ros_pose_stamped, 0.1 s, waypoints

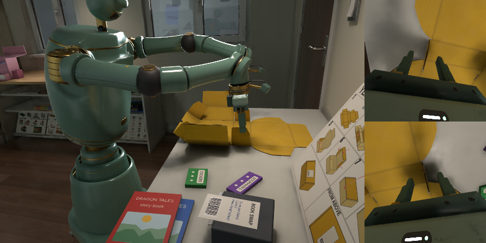R 688 -124 84, 10 0 -99, 1 -100 0, 57. L 685 129 84, 8 -1 -100, 0 -100 1, 54. Base. Camera 700 -968 440, -25 90 -37, 97 24 -6
right_pose: {position: {x: 0.6882, y: -0.1237, z: 0.0845}, orientation: {x: -0.999, y: -0.004, z: -0.051, w: 0.000}}
right_gripper: {position: 0.0566}
left_pose: {position: {x: 0.6847, y: 0.1288, z: 0.0841}, orientation: {x: 0.999, y: -0.002, z: 0.040, w: 0.004}}
left_gripper: {position: 0.0542}
base: {forward: 0.0000, left: 0.0000, turn_left: 0.000}

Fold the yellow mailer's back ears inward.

right_pose: {position: {x: 0.6882, y: -0.1237, z: 0.0545}, orientation: {x: -0.999, y: -0.004, z: -0.051, w: 0.001}}
right_gripper: {position: 0.0496}
left_pose: {position: {x: 0.6847, y: 0.1288, z: 0.0541}, orientation: {x: 0.999, y: -0.002, z: 0.041, w: 0.004}}
left_gripper: {position: 0.0502}
base: {forward: 0.0003, left: 0.0003, turn_left: 0.000}
